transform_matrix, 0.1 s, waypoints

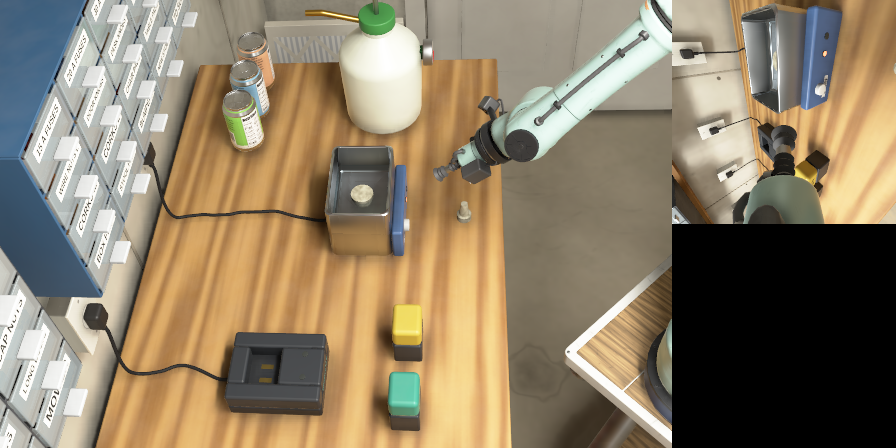R 314 -554 1077, 55 -54 -64, -60 28 -75, 40. Camera 944 117 2136, -33 -53 -78, -76 64 -11
matrix: -0.583 -0.602 0.546 0.314 -0.793 0.277 -0.542 -0.554 0.175 -0.749 -0.639 1.077; gripper: 0.040

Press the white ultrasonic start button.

matrix: -0.582 -0.607 0.542 0.314 -0.794 0.279 -0.540 -0.554 0.177 -0.744 -0.644 1.086
